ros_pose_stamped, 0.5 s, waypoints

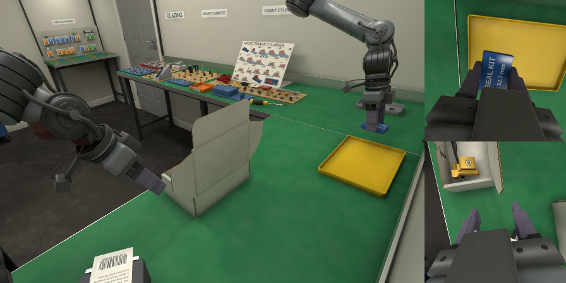R 236 -249 187, 10 50 -86, 99 -3 11, 60. L 499 465 120, 22 -2 -97, -10 -100 0, 49. Base. Camera 611 -412 498, -63 59 -50, 71 70 -6
right_pose: {position: {x: 0.2364, y: -0.2492, z: 0.1873}, orientation: {x: -0.681, y: -0.683, z: -0.221, w: 0.143}}
right_gripper: {position: 0.0598}
left_pose: {position: {x: 0.4993, y: 0.4646, z: 0.1196}, orientation: {x: 0.992, y: -0.048, z: 0.113, w: 0.003}}
left_gripper: {position: 0.0490}
base: {forward: 0.0000, left: 0.0000, turn_left: 0.000}

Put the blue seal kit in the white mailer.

right_pose: {position: {x: 0.2364, y: -0.2494, z: 0.1874}, orientation: {x: -0.682, y: -0.683, z: -0.221, w: 0.143}}
left_pose: {position: {x: 0.3571, y: 0.3421, z: 0.1188}, orientation: {x: 0.993, y: -0.034, z: 0.111, w: 0.001}}
left_gripper: {position: 0.0467}
